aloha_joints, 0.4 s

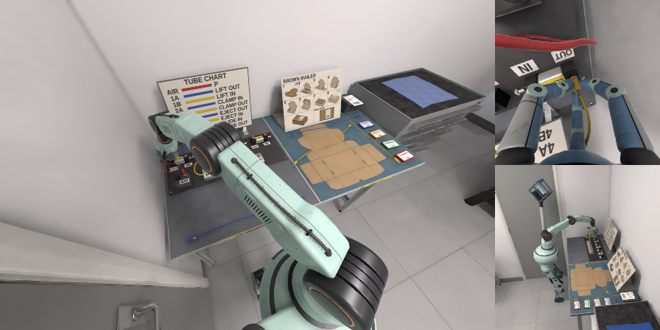R joints -27 64 45 6 47 -22, 672 372 77, 24 24 -94, 66 67 34, 10, tips 0 -14 145, 11 7 146, -11 6 146. Torso joints 315. Base. Head -20 53. Camera 38 185 709, 56 -21 -80, -34 -94 0
[-0.466, 1.121, 0.789, 0.099, 0.829, -0.386, 0.07, 0.000, -0.014, 0.145, 0.011, 0.007, 0.146, -0.011, 0.006, 0.146, 0.315, 0.000, 0.000, 0.000, -0.350, 0.926]

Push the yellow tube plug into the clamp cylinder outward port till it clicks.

[-0.466, 1.106, 0.796, 0.099, 0.835, -0.386, 0.22, 0.000, -0.022, 0.147, 0.019, 0.011, 0.147, -0.022, 0.013, 0.147, 0.315, 0.000, 0.000, 0.000, -0.350, 0.926]
